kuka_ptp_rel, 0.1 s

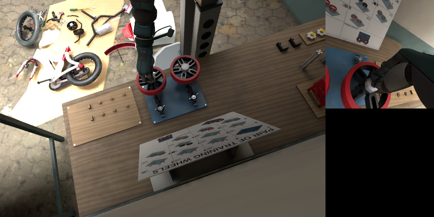R joints -58 47 126 -30 5, 294 405 132, -4 3 -100, 59 81 0, 0, tips 15 41 124, 24 50 125, 6 50 125. Torso joints 820. Base. Camera 328 808 825, -5 -35 -94, -94 33 -7

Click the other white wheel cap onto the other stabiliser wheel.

PTP_REL {A1 0.11, A2 0.04, A3 -0.16, A4 0.13, A5 -0.08}
SET_thumb({thumb_x 0.5, thumb_y 5.0, thumb_z -2.0})
SET_index({index_x -0.7, index_y -2.2, index_z -1.2})
SET_middle({middle_x -0.3, middle_y -2.2, middle_z -2.0})
